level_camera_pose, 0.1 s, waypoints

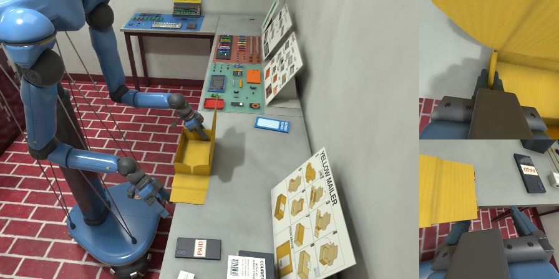R -166 972 696, 68 64 -36, -10 -41 -91, 94. L -26 937 1085, 54 84 -6, -12 0 -99, 13. Base. Camera 1773, 0 66 75, 100 0 0
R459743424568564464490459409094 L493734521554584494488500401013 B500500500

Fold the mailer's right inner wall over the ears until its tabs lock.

R462728428567564463489459409094 L493734521554584494489500401000
